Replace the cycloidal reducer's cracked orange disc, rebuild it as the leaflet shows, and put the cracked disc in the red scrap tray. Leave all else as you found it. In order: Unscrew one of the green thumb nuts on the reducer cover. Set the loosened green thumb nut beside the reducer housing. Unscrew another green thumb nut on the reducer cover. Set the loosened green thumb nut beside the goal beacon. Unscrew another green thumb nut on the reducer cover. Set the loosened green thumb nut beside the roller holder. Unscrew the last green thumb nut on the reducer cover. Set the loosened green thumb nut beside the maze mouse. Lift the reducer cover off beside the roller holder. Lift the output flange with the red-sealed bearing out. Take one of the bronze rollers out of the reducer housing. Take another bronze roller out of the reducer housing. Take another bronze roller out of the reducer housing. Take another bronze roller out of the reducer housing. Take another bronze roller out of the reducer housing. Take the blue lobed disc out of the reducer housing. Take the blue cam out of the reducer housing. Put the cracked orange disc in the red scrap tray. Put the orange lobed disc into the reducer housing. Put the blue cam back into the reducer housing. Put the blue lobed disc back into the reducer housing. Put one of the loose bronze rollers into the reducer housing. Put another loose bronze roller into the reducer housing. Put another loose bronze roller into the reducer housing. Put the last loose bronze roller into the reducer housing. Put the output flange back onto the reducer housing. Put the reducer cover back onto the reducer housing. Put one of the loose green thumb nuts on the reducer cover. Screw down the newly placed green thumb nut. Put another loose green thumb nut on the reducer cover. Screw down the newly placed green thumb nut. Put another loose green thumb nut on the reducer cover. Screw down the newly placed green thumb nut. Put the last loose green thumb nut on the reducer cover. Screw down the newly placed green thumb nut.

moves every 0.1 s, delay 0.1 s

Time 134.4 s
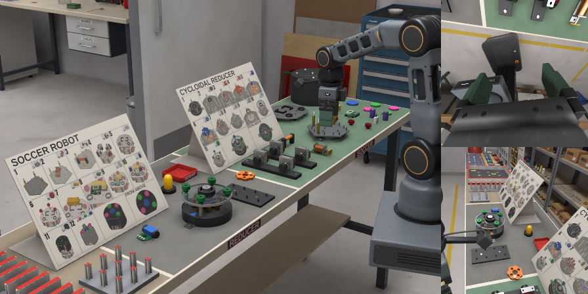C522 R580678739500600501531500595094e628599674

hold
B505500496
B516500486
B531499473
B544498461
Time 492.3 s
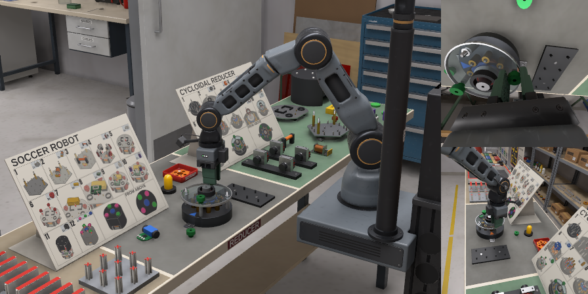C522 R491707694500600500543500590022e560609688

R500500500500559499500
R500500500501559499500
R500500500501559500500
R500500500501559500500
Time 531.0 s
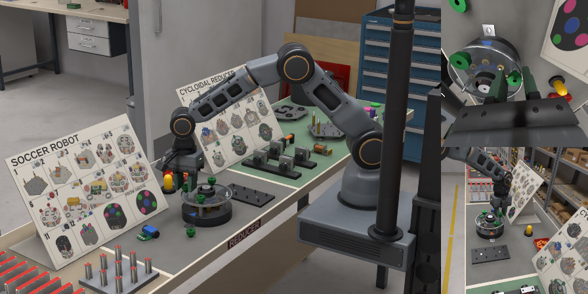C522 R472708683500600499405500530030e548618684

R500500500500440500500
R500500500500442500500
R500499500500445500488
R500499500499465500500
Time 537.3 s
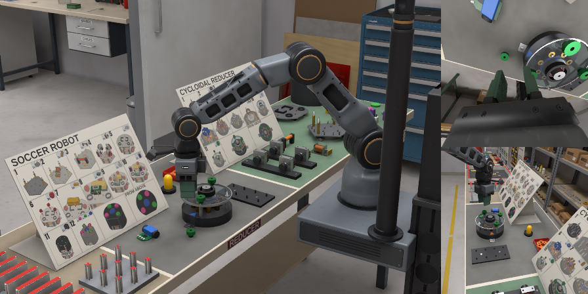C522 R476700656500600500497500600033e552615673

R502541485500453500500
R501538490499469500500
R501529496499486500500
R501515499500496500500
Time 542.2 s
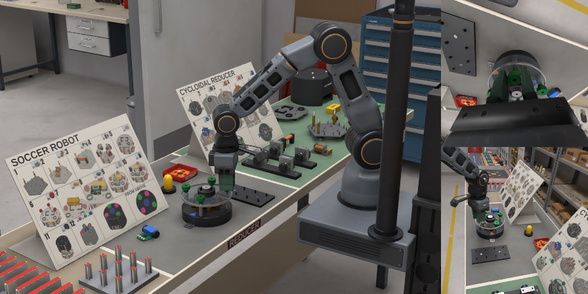C522 R502704676500600500485500401024e570604682

hold
R500501500
hold
hold
R500503500
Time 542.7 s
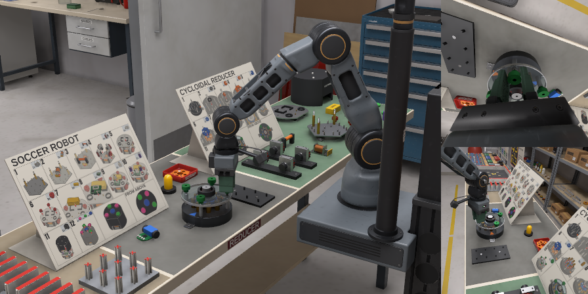C522 R502705676500600500485500401024e569604682

R500505500500504500500
R500504500500525500500
R500501500500547500500
R500501500500557500500
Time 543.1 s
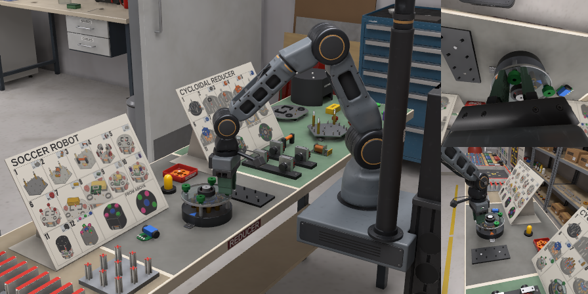C522 R502706676500600500460500408024e569604682

R500501500501558500500
R500501500501559500500
R500501500500559500500
R500501500500560500500
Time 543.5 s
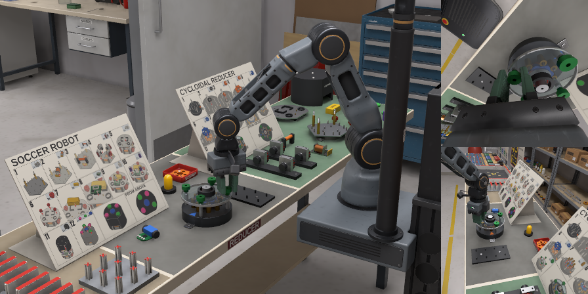C522 R502706676500600500404500472024e569604682

R500501500501559500500
R500501500500560500500
R500501500500560500500
R500501500500558500500
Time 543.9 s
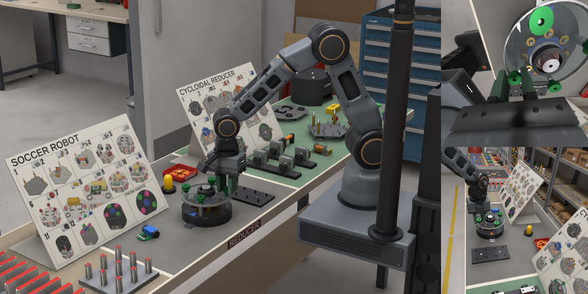C522 R502706676499600500419500558024e569604682

R500501500500559500500
R500501500500560500500
R500501500500559500500
R500501500501559499500
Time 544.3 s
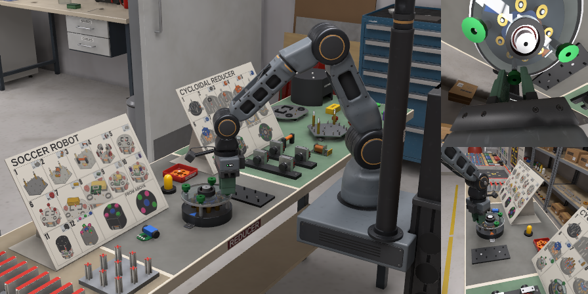C522 R502706676499600500494500600024e569604682

R500501500501559499500
R500501500500560500500
R500501500500559500500
R500501500501559500500
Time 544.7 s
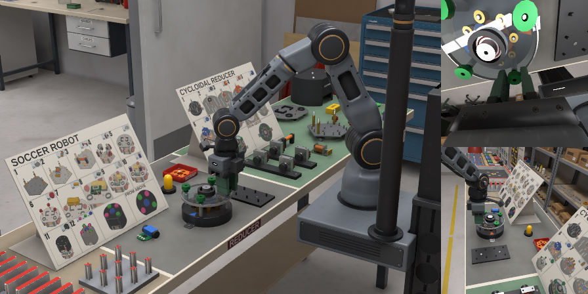C522 R502707676500600500574500567024e568604682

R500501500501559500500
R500501500500559500500
R500501500500560500500
R500501500501559500500
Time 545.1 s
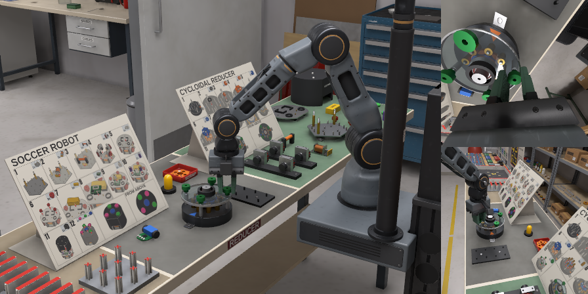C522 R502707676500600500599500484024e569604682

R500501500501558500500
R500501500500558500500
R500501500500555500510
R500501500500534500506
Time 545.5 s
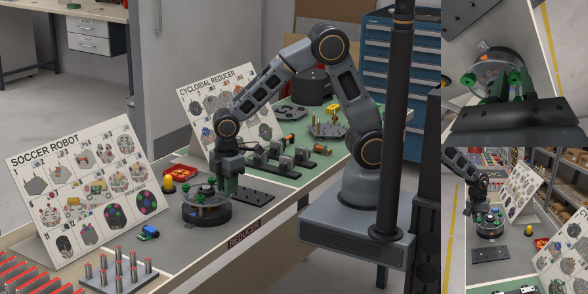C522 R502707676500600500550500414024e568604682

R500501500500512500500
hold
hold
hold
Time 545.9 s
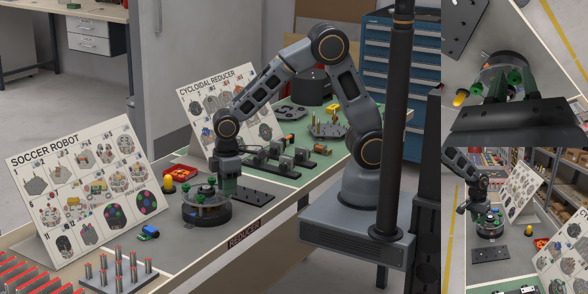C522 R502707676500600500532500405030e568605682

R500499500500495500500
R500499500500475500500
R500500500500453500500
R500500500500443500500
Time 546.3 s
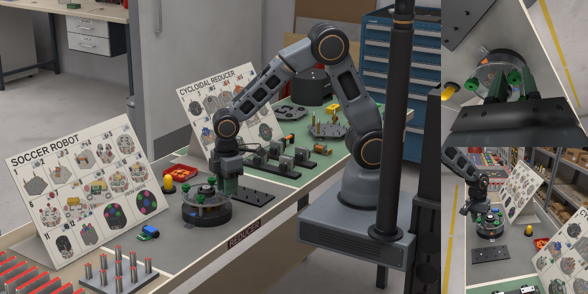C522 R502707676500600500555500417030e568604682

R500500500500442500500
R500500500499441500500
R500500500499440500500
R500500500500441500500
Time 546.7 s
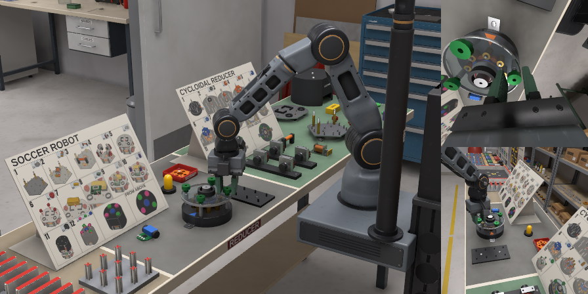C522 R502707676500600500600500491030e568605682

R500500500500442500500
R500500500499441500500
R500500501499441500500
R500500500500441500500
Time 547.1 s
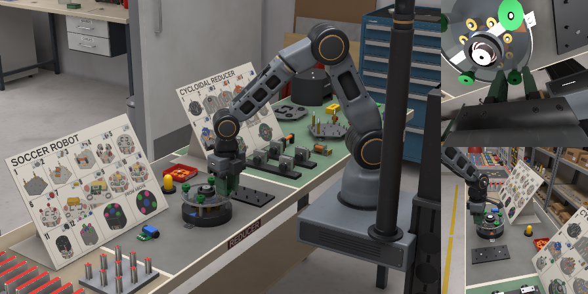C522 R502707676500600500570500572030e568604682

R500500500500442500500
R499500500500442500500
R500500500500442500500
R500500500500441500500
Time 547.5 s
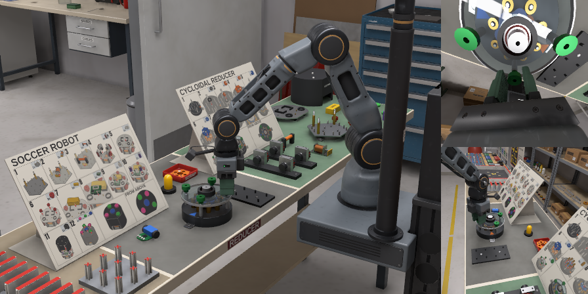C522 R501707676500600500488500599030e568605682

R500500500500441500500
R500500500499441500500
R500500500499441500500
R500500501500441500500
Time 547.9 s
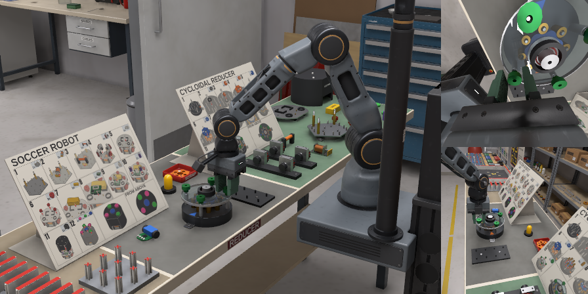C522 R501707676500600499415500553030e568605682

R500500500500440500500
R500500500500441500500
R500500500500441500500
R500500500500442500500
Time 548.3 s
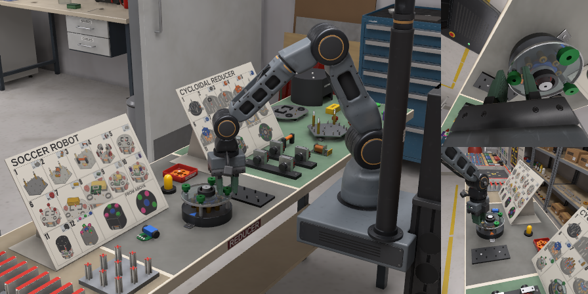C522 R501707676500600500406500467030e568605682

R500499500500446500488
R500499500499466500500
R500500500499488500500
hold
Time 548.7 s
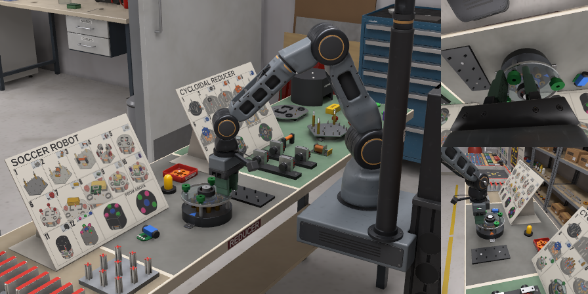C522 R501707676500600500444500417028e568605682

hold
hold
R500500500500504500500
R500500500501525500500
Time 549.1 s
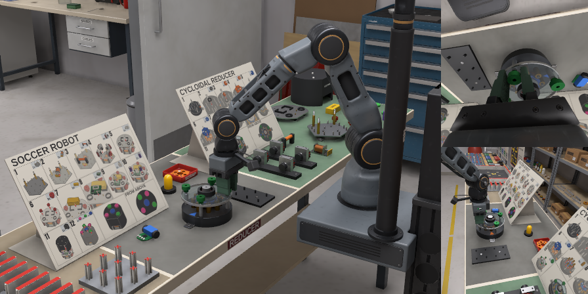C522 R502707676500600500444500417024e568605682

R500500500501547500500
R500500500500557500500
R500500500500558500500
R499500500501559500500
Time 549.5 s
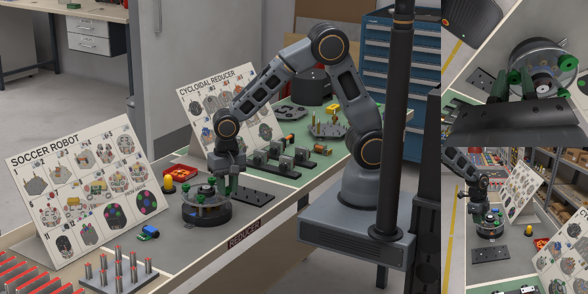C522 R502707676500600500404500473024e568604682

R499500500501559500500
R499500500500559500500
R499500500500558500500
R499500500500558500500
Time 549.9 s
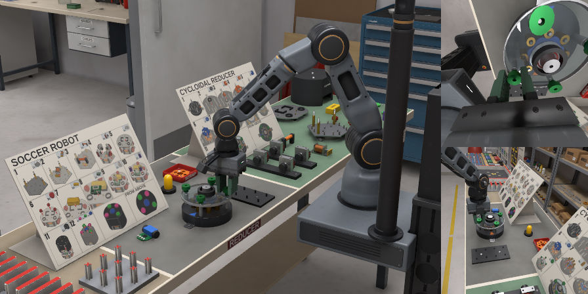C522 R502707676500600500418500558024e568605682

R499500500500560500500
R499500500500560500500
R499500500501558500500
R499500500501559500500
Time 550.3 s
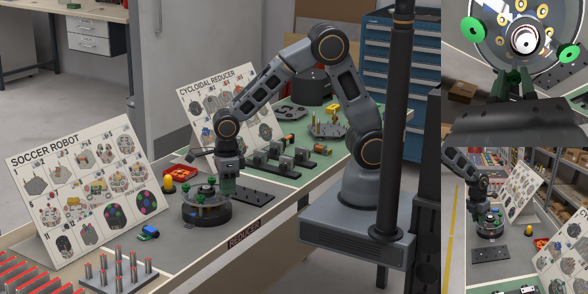C522 R502707676500600500494500600024e568605682

R499500500500559500500
R499500500500560500500
R499500500501559500500
R499500500501559500500
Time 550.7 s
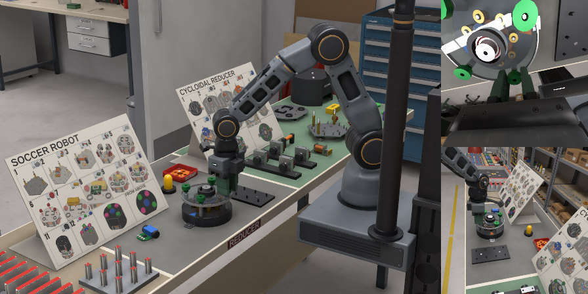C522 R502707676500600500574500567024e568605682

R499500500501559500500
R499500500501559500500
R499500500501559500500
R499500500500559500500
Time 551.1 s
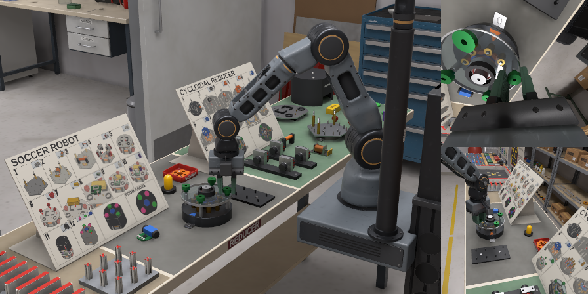C522 R502707676500600500599500485024e568605682

R499500500500559500500
R499500500501558500500
R499500500501555500500
R499500500500534500500
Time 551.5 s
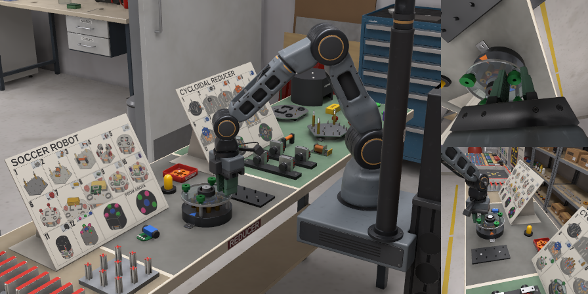C522 R502707676500600500551500414024e568605682

R499500500500512501500
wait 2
R499500500500500500510
R499500500500500500506
hold
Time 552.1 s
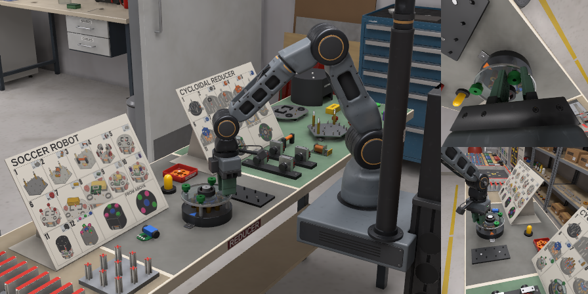C522 R502707676500600500531500405024e568605682

hold
R500500500
hold
R501500500500495500500
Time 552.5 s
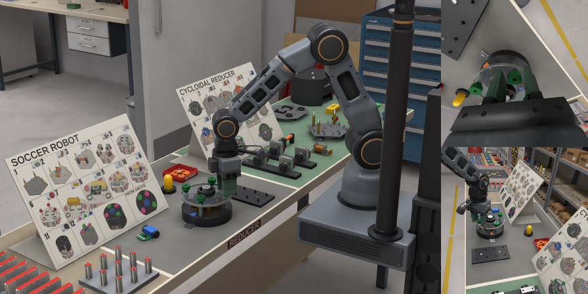C522 R501707676500600500532500405033e568605682

R500500500500475500500
R500500500500453500500
R500500500500443500500
R500500500499442500500
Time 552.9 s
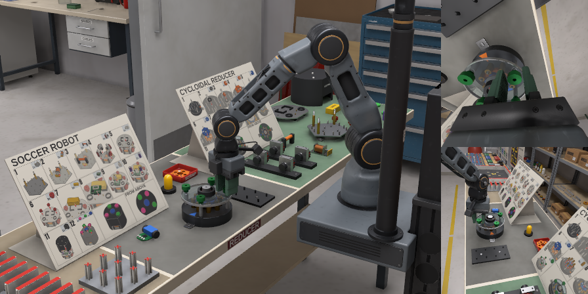C522 R501707676500600500572500431030e568605682

R500500500499441500500
R500500501500440500500
R500500500500441500500
R500500500499441500500
